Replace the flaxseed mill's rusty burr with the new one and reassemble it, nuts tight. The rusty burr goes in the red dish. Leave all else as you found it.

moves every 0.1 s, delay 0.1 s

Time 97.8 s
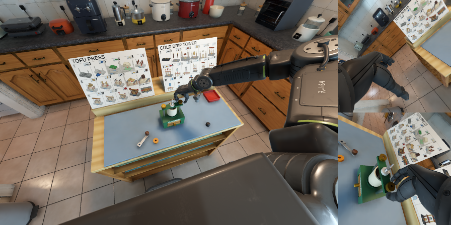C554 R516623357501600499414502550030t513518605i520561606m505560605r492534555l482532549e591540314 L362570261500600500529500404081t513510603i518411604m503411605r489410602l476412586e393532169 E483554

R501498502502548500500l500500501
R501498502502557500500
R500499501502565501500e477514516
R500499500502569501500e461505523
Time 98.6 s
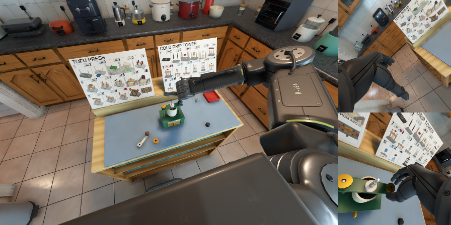C554 R516624357499600499528502596030t513518605i520561606m505560605r492534555l482532550e578547322 L362571261500600500529500404081t513510603i518411604m503411605r489410602l476412586e393532169 E483554

R502498500501570497500e417462507
R502501500501570498500e426475501
R501501500500556499500e444488499
R500500500500535499500
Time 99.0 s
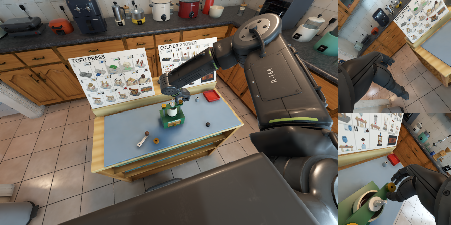C554 R516624357500600500588500547030t513518605i520561606m505560605r492534555l482532550e552534326 L363570261500600500529500404081t513510603i518411604m503411605r489410602l476412586e394532169 E483554

hold
hold
hold
R501500499
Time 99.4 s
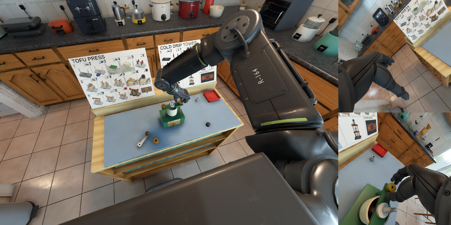C554 R516624357501600500598499518030t513518605i520561606m505560605r492534555l482532550e544533326 L363570261500600500529500404081t513510603i518411604m503411605r489410602l476412586e394532168 E483554

Rt500504500i500495500m500496500
Rt500506500i500494500m500495500e497498499
R500500499500499501500i500494500m500495500
Rt500501500i500493500m500495500e493494498
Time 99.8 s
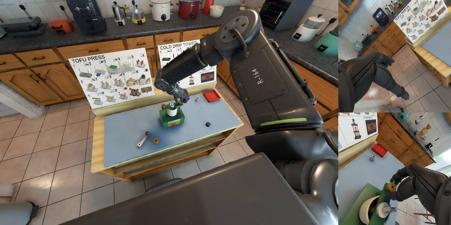C554 R516624357501600500598499519023t512521605i520556606m505556605r492534555l482532550e543533326 L363570261500600500529500404081t513510603i518411604m503411605r489410602l476412586e394532169 E483554

R501500499500498500500t500499500i500493500m500495500
R501500499500498500500t500504499i499497499m500498499
R501500499500497500500t501512497i498496498m500497498r500500498l500501498
R500500499500492500500t502518495i498494497m500495497l501500498
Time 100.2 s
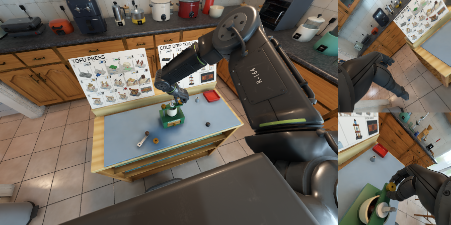C554 R516624357500600500598500521020t512521605i521554606m505554605r492534555l482532550e541531325 L363570261500600500529500404081t513510603i518411604m503411605r489410602l476412586e394532169 E483554

R501500499500484500500i499492497r500500497e501492498
R502499500500465500500t501513497l501500498
R502499500500448500500t501510498i499492498m500495499r500500498e522486497
R502499500499436500500t501511497r500500498l500500498e543493498
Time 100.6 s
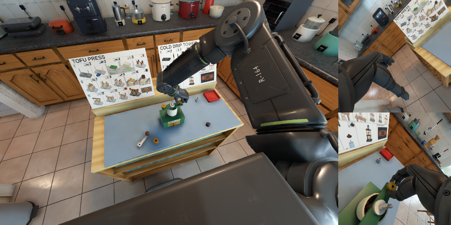C554 R516624358501600500590499544018t512523604i520554605m505554605r492534552l483533547e542529325 L363570261500600500529500404081t513510603i518411604m503411605r489410602l476412586e394532169 E483554

R501500499499432501500t502513496m500495498r500500498l500500498e564508499
R500500499499431501500t501515496i499492498m499495498r500500498e580524497
R500500498500431502500t501516495m499494497r500500498l500500498e589534490
R500499498500431501500i499491497r500500498l500501498e588540482
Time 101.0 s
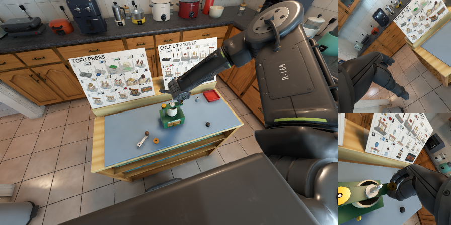C554 R516624358501600498533501594018t512524604i520554606m505554605r492533550l482533545e560529324 L363570261500600500529500404081t513510603i518411604m503411605r489410602l476412586e394533169 E483554

R501499499501431501500t502514496r499501498e580540475
R501499499501431501500e563535474
R502500499500433501500e546523477
R501500498500441502500
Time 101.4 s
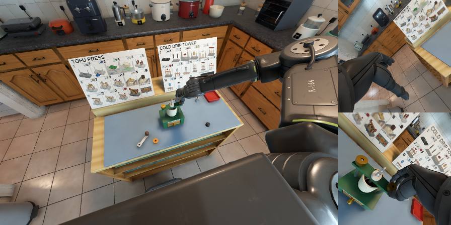C554 R515624357502600499455502589018t512524604i521554605m504554605r491534548l482534544e585542317 L362570261500600500529500404081t513510603i518411604m503411605r489410602l476412586e393532168 E483554

R501499499500451502500e505494496
R501499500500458502500e499496500
R501499500500459501500e502517500
R501499500500455501500e505535499 Le499503500
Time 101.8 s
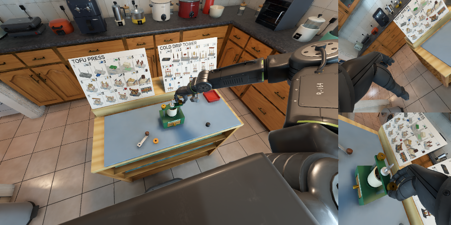C554 R516625357502600500413502550018t512524604i521555605m504554605r491534548l482534544e591542314 L363570261500600500529500404081t513510603i518411604m503411605r489410602l476412586e394532168 E483554

R501499499499451502500
R501499499499444502500
R501499498499437502500
R500499498499432502500e458517522
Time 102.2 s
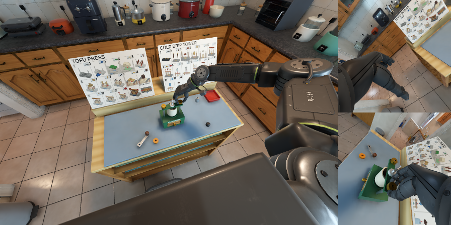C554 R516624358502600500400502495018t513524604i521555605m504554605r491534548l482534544e591553315 L363570261500600500529500404081t513510603i518411604m503411605r489410602l476412586e393533168 E483554

R500499498499431501500e447508525
R500499498500438501500e447500523
R500499497500447500500e447486520
R500500497500454500500e439466518 Le499502500
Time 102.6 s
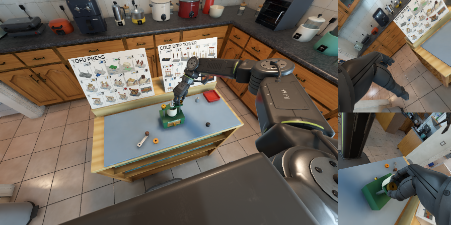C554 R516624357500600500431499428018t512523604i521554605m504553605r491534548l482534544e576557322 L363570261500600500529500404081t513510603i518411604m503411605r489410602l476412586e394533168 E483554

R501499498500463499500e436456514
R502498500501477499500t503517495m501497499r500501499l500501499
Re474482503
R503499500501497499500
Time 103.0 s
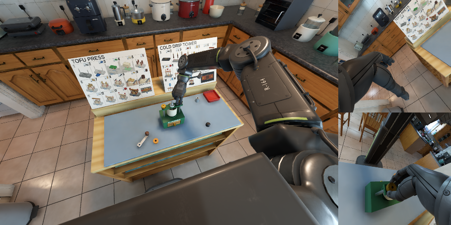C554 R515624357499600499464499407018t513522604i521552605m505552604r491535547l482534543e559546327 L363570261500600500529500404081t513510603i518411604m503411605r489410602l476412586e394533168 E483554

hold
hold
R503499499t501514496i498493498m500497499r500501500
R503498499500503499500t500506499i499497500m500498500
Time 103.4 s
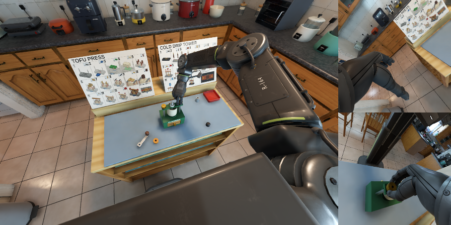C554 R516624357500600499465499406018t513523604i521553605m505553605r491535547l482535543e556544327 L363570261500600500529500404081t513510603i518411604m503411605r489410602l476412586e394533168 E483554

R503498499500510500500t500499500i501500500m500500499r500499500e512503499
R503497499500519500500t501498500i501501500m500501500r500499500e523504497
R503496499501536500500t501498500i500502500m500502500e544508492 Le500496501
R503495499501552499500t501498500i500503500m500502500e560510486
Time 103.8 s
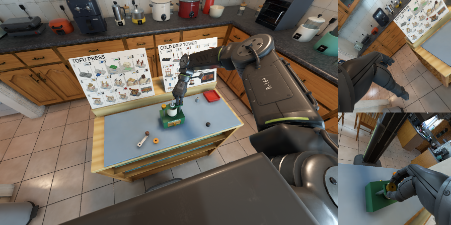C554 R516624357500600499453500412022t513520604i521555606m506555605r492535547l482535543e560545327 L363570261500600500529500404081t513510603i518411604m503411605r489410602l476412586e394533168 E483554

R503496499501564500500t500497500i500504500m500503500e571516479
R502496500501569501500t500498500e568513474
R502497501501570501500m500502499
R501497501501569501500e543492476
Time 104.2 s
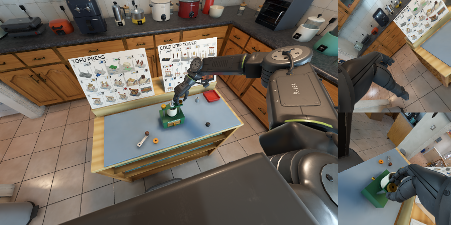C554 R516623357502600500407502463028t513518604i521558606m506559605r492535547l482535543e580549321 L362570261500600500529500404081t513510603i518411604m503411605r489410602l476412586e393532169 E483554

R500498500501560502500e530487481
R499498499501551502500
R499498499501543502500m500498500e503474495
R500498498501540502500e499481498
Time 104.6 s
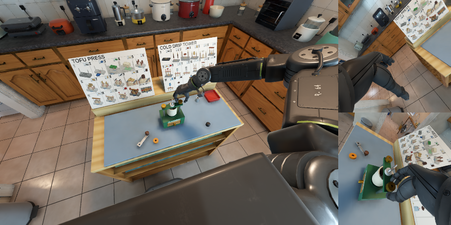C554 R516623358502600499405502530029t513518604i521559606m506559604r492535547l482535543e591545315 L362570261500600500529500404081t513510603i518411604m503411605r489410602l476412586e393532169 E483554

R499499497500540501500i499501500m500500501r500500502l500499502e507504496
R499498498501541501500m500501501r500499503l500499503
R501499500501546501500
R502498502502554501500m500501500
